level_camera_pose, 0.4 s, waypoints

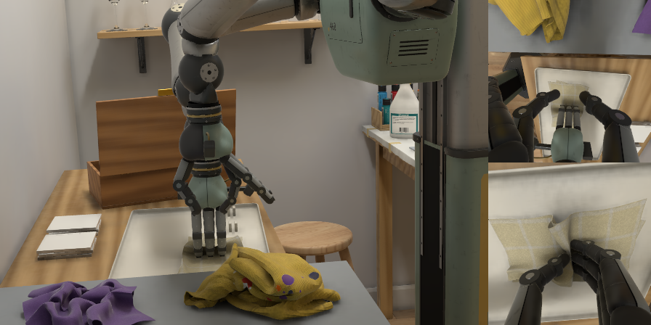R -89 488 1450, -1 100 -3, 5 -3 -100, 1, tips 0 -8 144, 23 10 146, 0 10 147, -23 10 147. L -76 361 1301, 1 100 -1, -100 1 -4, 30, tips 0 25 145, 23 -103 129, 0 -23 147, -23 -102 130. Base. Camera 511, -1 22 98, 100 5 0
R478622612499600497505497400001t500500500i500500500m500500500r500500500 L481590575501600499400501496030t500500500i500500500m500500500r500500500 B500500500

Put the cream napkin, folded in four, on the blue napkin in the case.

R478617612499600497505497400000t500502499m500495498 L481590575501600499400501496031m500499500r500498498
